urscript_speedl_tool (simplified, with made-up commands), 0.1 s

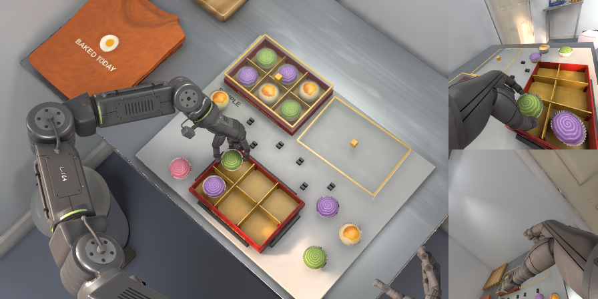R 246 1198 283, -55 3 84, 83 -5 55, 81, tips 13 -10 103, 18 89 104, 3 90 105, -11 90 102, -24 88 86. L -58 1453 607, 1 89 -45, -100 0 -3, 31, tips 13 -8 105, 13 -67 106, 5 -37 56, -8 -35 50, -18 -34 46. Camera 2333, -5 92 40, 100 5 0

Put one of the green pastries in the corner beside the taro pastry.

right: speedl(in_tool([0.000, 0.000, 0.000, 0.00, 0.00, 0.00]), a=5)
right: rq_move(0)
right: set_thumb([0.000, 0.000, 0.000])
right: set_index([0.000, 0.000, 0.000])
right: set_middle([0.000, 0.000, 0.000])
right: set_ring([0.000, 0.000, 0.000])
right: set_little([0.000, 0.000, 0.000])
left: speedl(in_tool([-0.011, -0.006, 0.017, 0.00, 0.00, 0.00]), a=5)
left: rq_move(202)
left: set_thumb([0.000, 0.000, 0.000])
left: set_index([0.000, 0.000, 0.000])
left: set_middle([0.000, 0.000, 0.000])
left: set_ring([0.000, 0.000, 0.000])
left: set_little([0.000, 0.000, 0.000])
